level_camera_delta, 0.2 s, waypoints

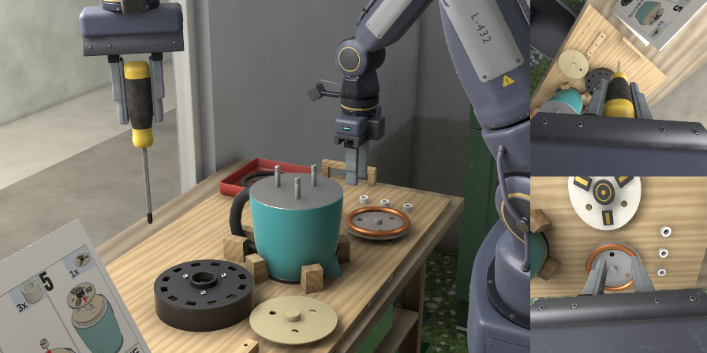R 157 543 1342, 0 100 1, 48 0 88, 33. L -151 274 885, 1 100 -1, -99 1 -11, 29. Base. Camera 652, -1 38 93, 100 2 0

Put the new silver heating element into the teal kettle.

R531515468500500499500 L500500500500500500471 B500500500
